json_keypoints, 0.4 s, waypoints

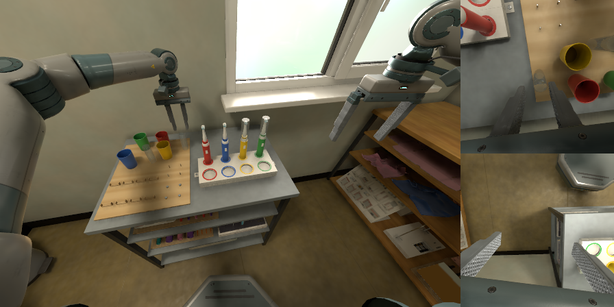R 498 -387 1039, 0 0 -100, 0 100 0, 128. L 724 213 924, 0 0 -100, -18 98 0, 42. Base. Camera 138 -2 1324, 71 -1 -70, -2 -100 0
{"right": {"points": [498.0, -387.4, 1158.9, 497.7, -461.4, 1038.9, 497.9, -313.4, 1038.9]}, "left": {"points": [724.0, 213.1, 1044.3, 718.0, 243.6, 924.4, 729.0, 183.1, 924.2]}, "base": [0.0, 0.0, 0.000]}

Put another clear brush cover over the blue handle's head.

{"right": {"points": [497.9, -387.7, 1158.8, 497.5, -461.7, 1038.8, 497.7, -313.7, 1038.8]}, "left": {"points": [724.7, 219.4, 979.0, 719.1, 250.4, 859.2, 730.1, 189.8, 858.8]}, "base": [-0.1, 0.0, -0.001]}
